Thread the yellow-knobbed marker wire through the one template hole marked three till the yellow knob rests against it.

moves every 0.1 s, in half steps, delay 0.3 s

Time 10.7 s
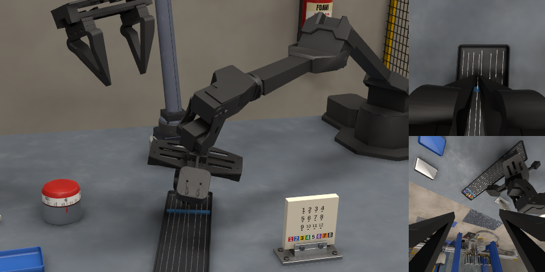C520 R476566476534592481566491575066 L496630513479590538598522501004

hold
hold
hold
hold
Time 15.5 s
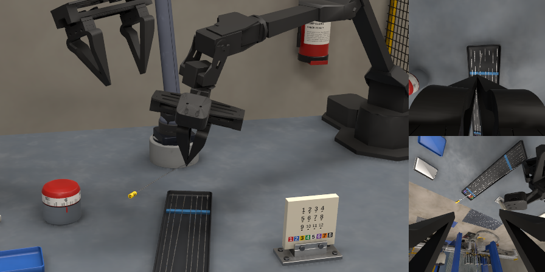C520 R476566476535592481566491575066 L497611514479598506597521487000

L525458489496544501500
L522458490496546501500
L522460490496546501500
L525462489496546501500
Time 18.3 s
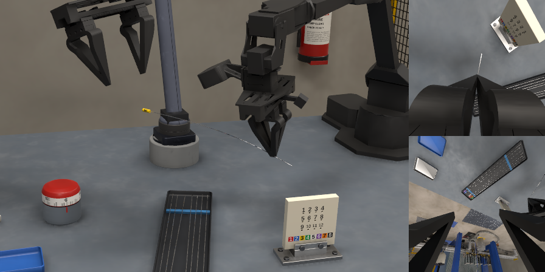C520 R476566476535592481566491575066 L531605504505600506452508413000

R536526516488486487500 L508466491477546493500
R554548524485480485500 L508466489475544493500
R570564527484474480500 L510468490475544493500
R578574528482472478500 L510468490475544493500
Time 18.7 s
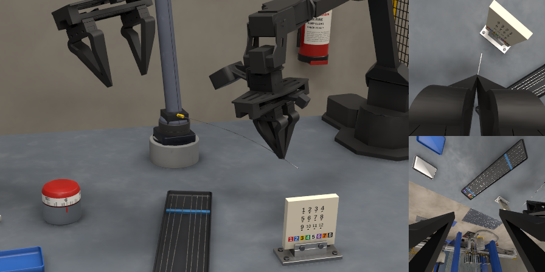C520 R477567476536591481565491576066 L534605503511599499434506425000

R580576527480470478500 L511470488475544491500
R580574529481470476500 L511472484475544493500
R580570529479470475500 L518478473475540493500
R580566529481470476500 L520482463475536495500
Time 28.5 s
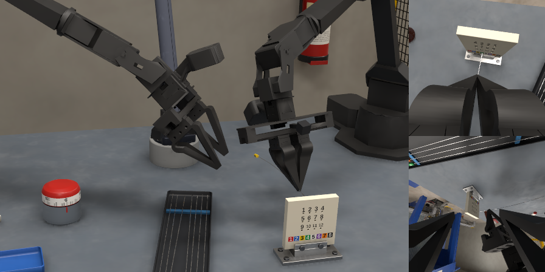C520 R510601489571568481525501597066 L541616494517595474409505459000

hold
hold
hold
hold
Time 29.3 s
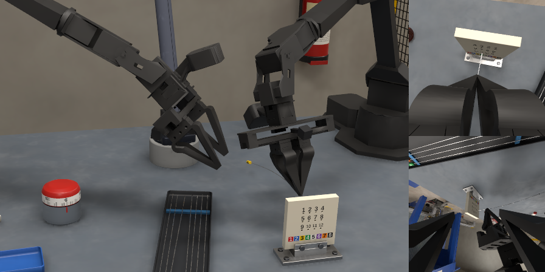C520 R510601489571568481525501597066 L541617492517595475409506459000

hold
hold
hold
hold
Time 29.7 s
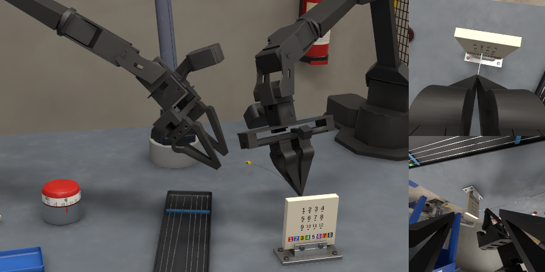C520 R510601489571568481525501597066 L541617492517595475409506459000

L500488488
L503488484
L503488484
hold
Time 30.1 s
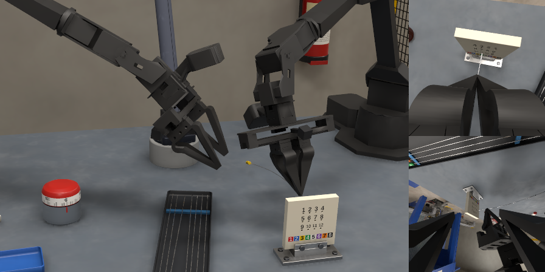C520 R510601489571568481525501597066 L541617492517595475409506459000

hold
hold
hold
hold
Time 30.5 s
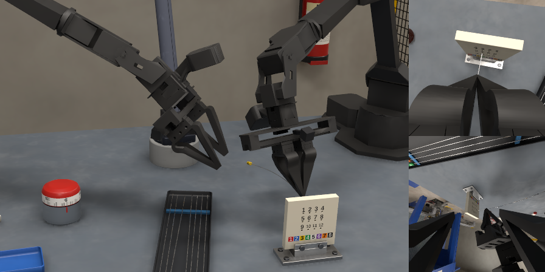C520 R510601489571568481525501597066 L542617491518595476409506459000

L500486492498506502500
L502484490500512502500
L504484491500512502500
hold
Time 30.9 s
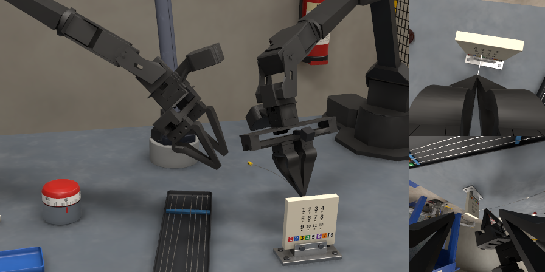C520 R510601489571568481525501597066 L542617491518595476409506459000

hold
hold
hold
hold
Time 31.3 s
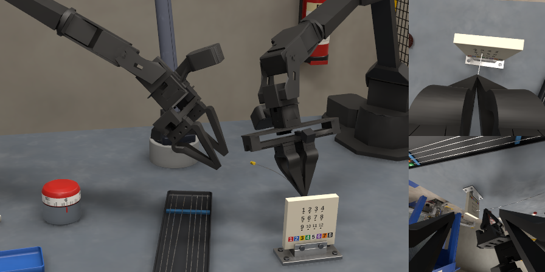C520 R510601489571568481525501597066 L543618491517596476407508464000

hold
L499482494498504502500
L502482492498510500500
L504482491498512500500
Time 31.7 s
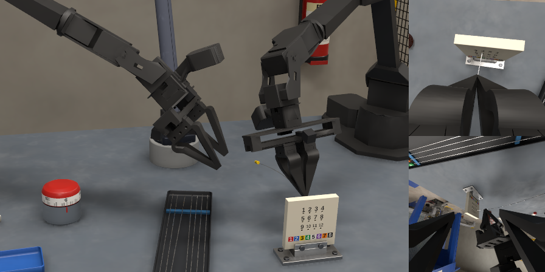C520 R510601489571568481525501597066 L543618491517596476407507464000

L505484487498510500500
L501486484
L499488485498502502500
hold
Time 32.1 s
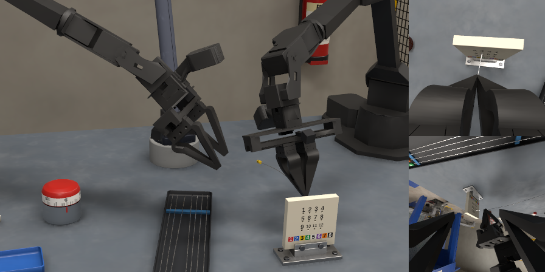C520 R510601489571568481525501597066 L543618491517596476405509469000

hold
L498486491
hold
hold
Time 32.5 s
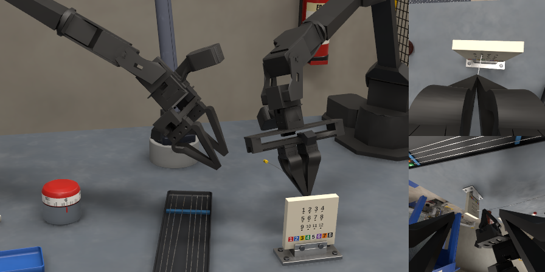C520 R510601489571568481525501597066 L544618490517596476405510470000

L500486488
L501484484
hold
hold
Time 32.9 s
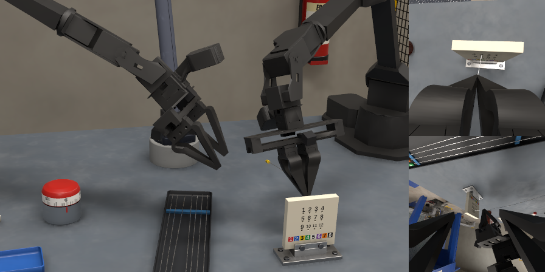C520 R510601489571568481525501597066 L544618490517596477405510470000

hold
hold
hold
hold
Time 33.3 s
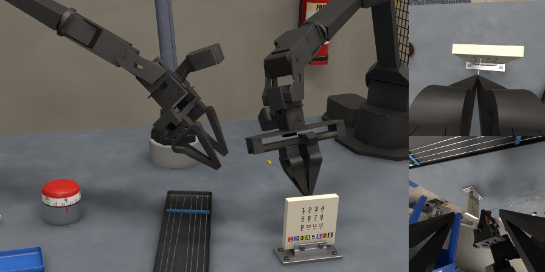C520 R510601489571568481525501597066 L544618488517596477405510470000

L501486484
L503484476
L506484471
L508484469
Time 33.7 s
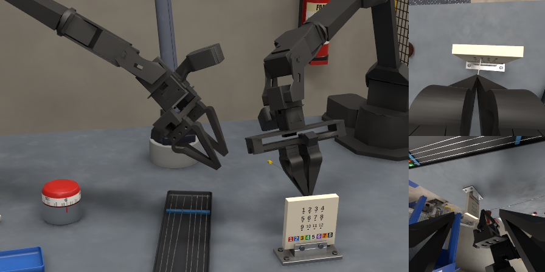C520 R510601489571568481525501597066 L544618488517596477405510470000

L505486475
hold
hold
hold
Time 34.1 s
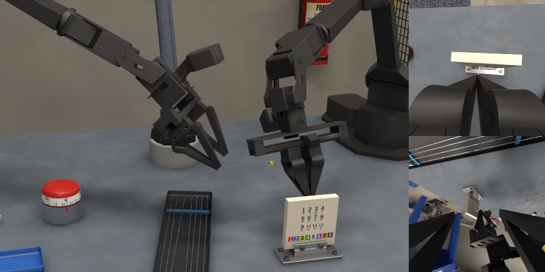C520 R510601489571568481525501597066 L545617485517596477405509471000

hold
L504484491498498502517
hold
hold
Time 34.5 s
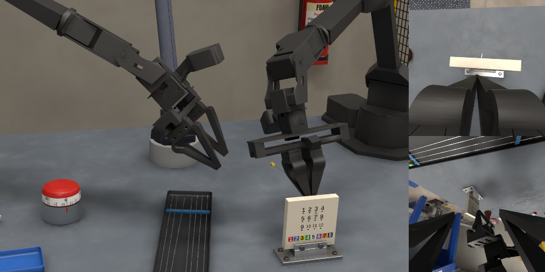C520 R510601489571568481525501597066 L545618485517596477405509471000

hold
L499486496
L494484507493500503500
L489484524489502504500
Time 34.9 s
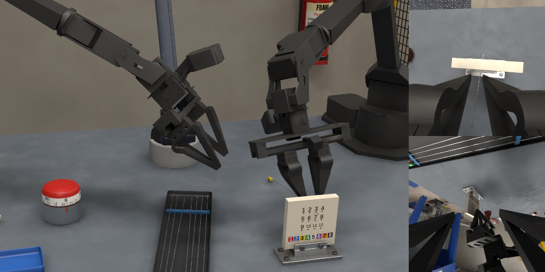C520 R510601489571568481525501597066 L545617484517596477405510470017

L481490551486502507500
L472488574481504510500
L467496591481504510500
L465504599481506510500
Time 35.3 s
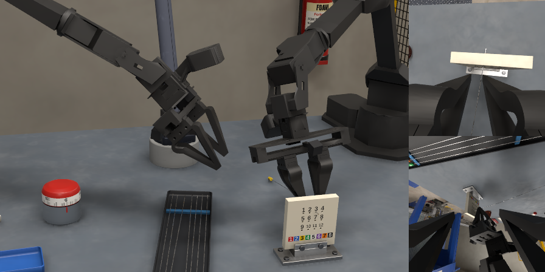C520 R510601489571568481525501597066 L546620487518596477405510469017

L464510605481506510500
L466510605481506510500
L466512603483504511500
L470510596483506511500
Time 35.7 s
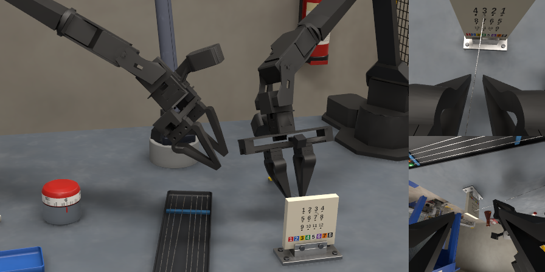C520 R510601489571568481525501597066 L541624502514594470405505470017

L474504576486504509500
L478496555488504508500
L484488527
L490482510
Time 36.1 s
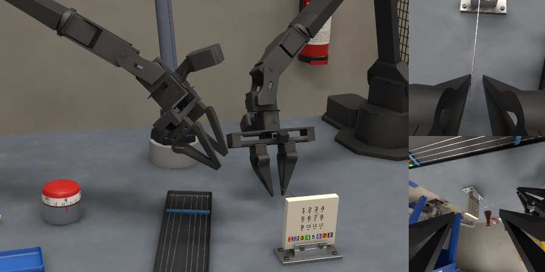C520 R510601489571568481525501597066 L536631521510592463404498471017

hold
hold
hold
L493478496494502507483
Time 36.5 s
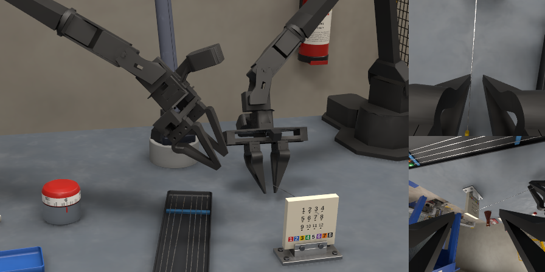C520 R510601489571568481525501597066 L535632525509592462404498471017

hold
hold
hold
L493476494497500505500
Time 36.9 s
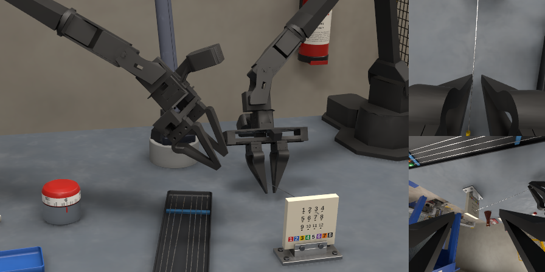C520 R510601489571568481525501597066 L535632525509592461404497472008

L489466492500500508500
L486452489504498509500
L485434483512498513500
L489424475517498516500
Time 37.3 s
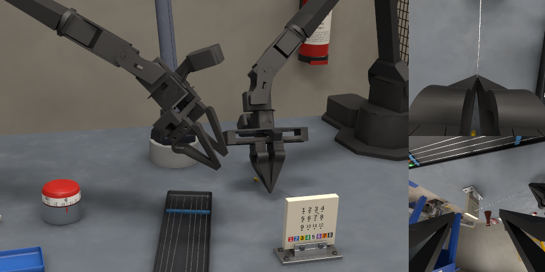C520 R510601489571568481525501597066 L535632525508592462404497472000

L496426460521498517500
L502436443521496515500
L505446427516496511500
L509460418511496508500
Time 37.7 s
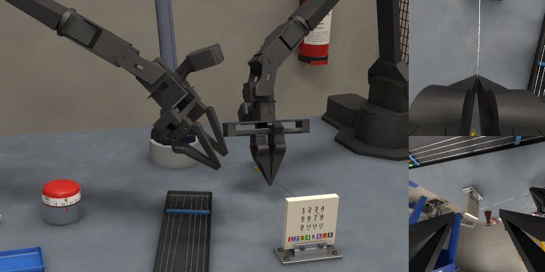C520 R510601489571568481525501597066 L534626523505596472404497473000

L512476415
L514480411
L514482413
L513482417
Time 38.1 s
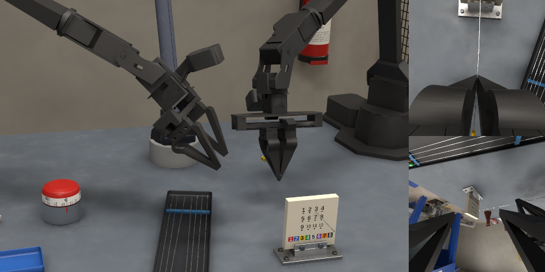C520 R510601489571568481525501597066 L536620513502598480404496472000

L510484431
L507486446
L503486466
hold
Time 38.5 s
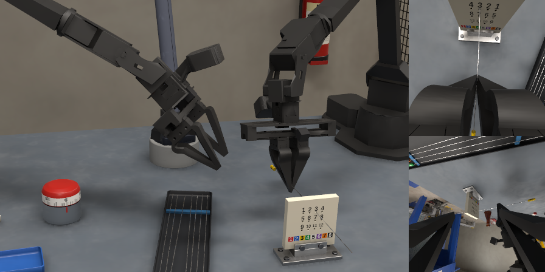C520 R510601489570568481525501597066 L539620501501598481404496471000

hold
hold
hold
hold
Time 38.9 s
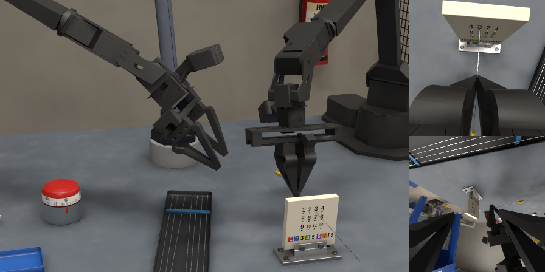C520 R510601489570568481525501597066 L540620496501598481405496470000

L502486472
L508486453
L513486439
L515484436
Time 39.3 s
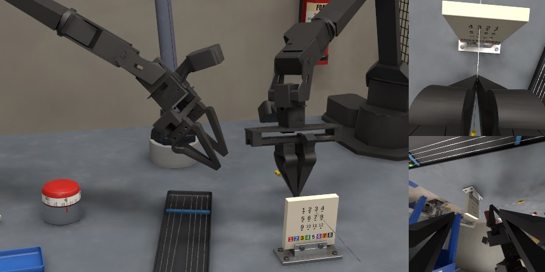C520 R510601489570568481525501597066 L540620496501598481405496471000

L511484449
L504484462
L501484476
hold
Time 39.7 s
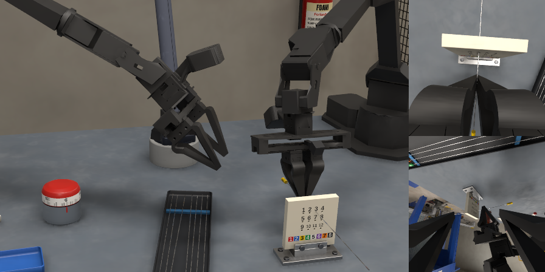C520 R510601489570568481525501597066 L543620487501598481404496471000

hold
hold
L498484491498500502522
hold
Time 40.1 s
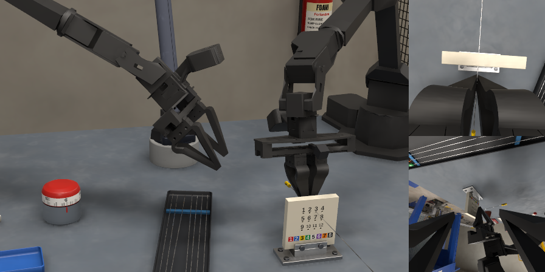C520 R510601489570568481525501597066 L543620485501598482404496471000

hold
L498486491495500503500
L497484493
L494480501489500502500
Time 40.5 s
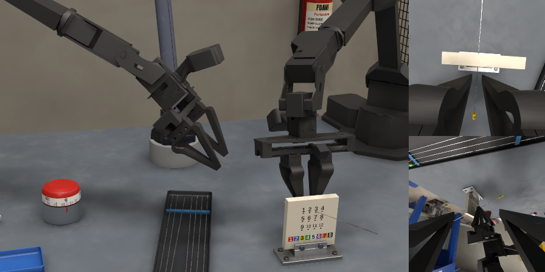C520 R510601489570568481525501597066 L543620485501598482404496471022

L493478515484500501500
L487476534474502499500
L477472552464502497500
L474476566456504495500
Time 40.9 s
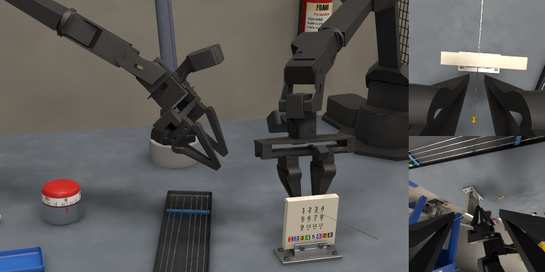C520 R510601489570568481525501597066 L543621486502598481405496470022

L472486574455504493500
L475488572455506493500
L478488565458506493500
L484484550464508495500
